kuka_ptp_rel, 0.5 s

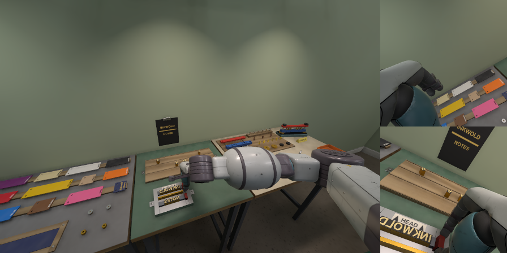R joints 84 56 -77 131 32 -82 88, 608 -153 43, 2 11 -99, 98 -18 0, 9, tips 21 37 153, 23 78 155, 9 54 89. L joints 122 77 -56 122 87 -97 43, 560 378 478, 0 0 -100, -100 0 0, 119, tips 22 14 152, 30 -130 154, 6 -130 154. Torso joints 462. Camera 210 -33 597, 82 -31 -48, -35 -94 0

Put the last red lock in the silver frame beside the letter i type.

R: PTP_REL {A1 0.33, A2 -2.13, A3 -1.59, A4 0.73, A5 -4.35, A6 -5.03, A7 -0.36}
R: GRIP(5.6)
